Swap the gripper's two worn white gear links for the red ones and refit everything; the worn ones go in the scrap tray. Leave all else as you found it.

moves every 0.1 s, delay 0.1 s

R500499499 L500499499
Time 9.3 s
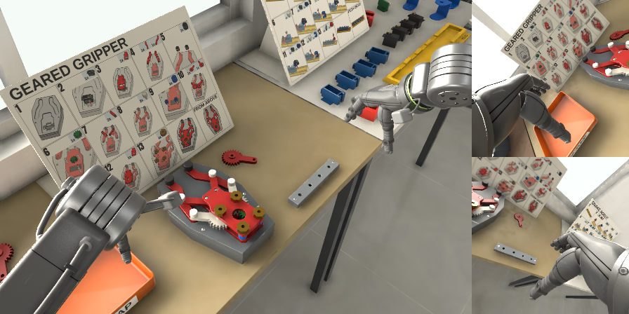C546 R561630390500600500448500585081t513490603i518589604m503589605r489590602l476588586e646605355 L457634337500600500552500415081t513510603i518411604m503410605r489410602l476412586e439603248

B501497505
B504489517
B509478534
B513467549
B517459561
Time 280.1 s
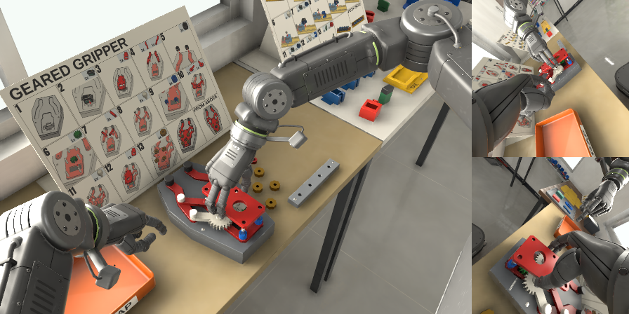C546 R501654369500600500434500425056t513505605i520574606m506573605r491536547l482535543e584595411 L464642333501600500450500414000t527435579i524408602m504467553r492468549l481468546e466594242

R527496543500501500500
R532496550e538503506
R534497552
R531500548
R528505543
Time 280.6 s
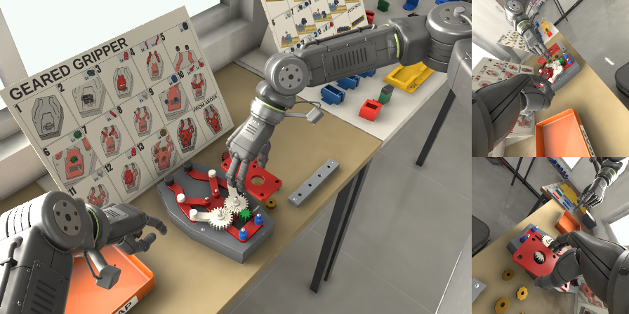C546 R511653387499600500433500425056t513505605i520574606m506573605r491536547l482535543e599597413 L464642333501600500450500414000t527435579i524408602m504467553r492468549l481468546e466594242

R526513542
R527519544
R530525547e518511500
R531527549e516510499
R531529548501501500500e512510499
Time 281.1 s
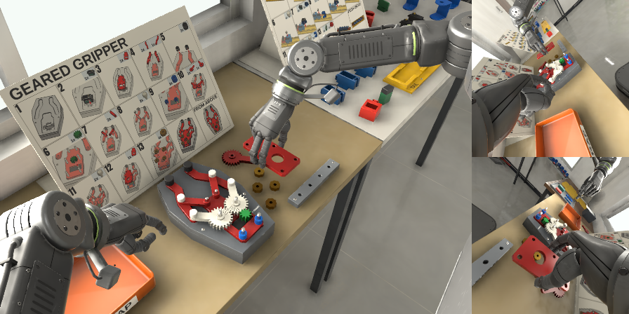C546 R523660407500600500433499425056t513505605i520574606m506573605r491536547l482535543e608601413 L464642333501600500450500414000t527435579i524408602m504467553r492468549l481468546e466594242

R528530543
R520528530
R511525516
R504520506
R501515501
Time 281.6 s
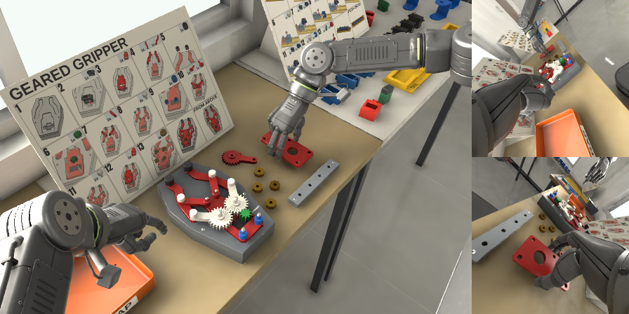C546 R531672419500600500433499426056t513505605i520574606m506573605r491536547l482535543e610605413 L464642334501600500450500414000t527435579i524408602m504467553r492468549l481468546e466594242

R501509500
hold
hold
hold
hold
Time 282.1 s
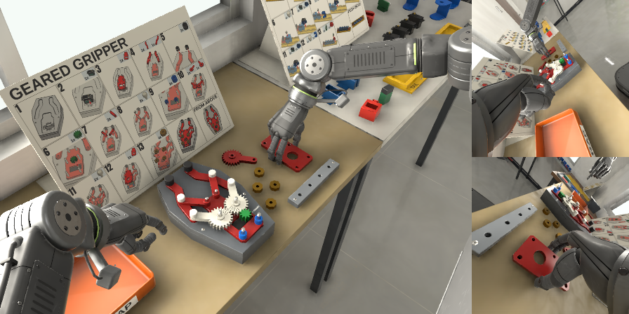C546 R531674420500600500433500426056t512505605i520574606m506574605r491536547l482535543e610606413 L464642333501600500450500414000t527435579i524408602m504467553r492468549l481468546e466594242

Rt500505500i500498500m500497500
Rt499500500i499500500m500499500
Rt500499500i500501500m500501500
Rt500499500i500502500m500502500
Rt500498500i500503500m500503500
R500501499500500499500t500497500i500504500m500503500
Rt500496500i500505500m500504500
Rm500504500
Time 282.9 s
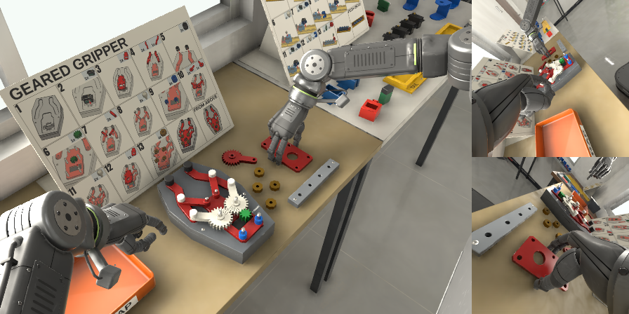C546 R531674420500600500433500426063t512501605i520577606m506576605r491536547l482535543e609606413 L464642333501600500450500414000t527435579i524408602m504467553r492468549l481468546e466594242

Rt500499500i500503500m500504500
Ri500501500m500504500
R501497498i500499500m500504501
R501492498
R499485497
R495478494500501500500t500501500m500501500r500500501l500500501
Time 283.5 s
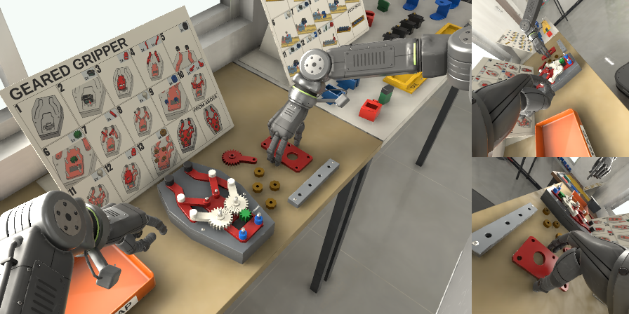C546 R531673419500600500433500426068t512499605i520579606m506581605r491536547l482535543e610606413 L464642334501600500450500414000t527435579i524408602m504467553r492468549l481468546e466594242

R489478487t501500500i500501500m500499500r500499503l500499503
R481482479500502500500t500499500r501497504l501498504
R477489474r500499505l501499504e487494501
R477494475r500500504l500500503e484496501
R483497481r500500502l500500502e486495501
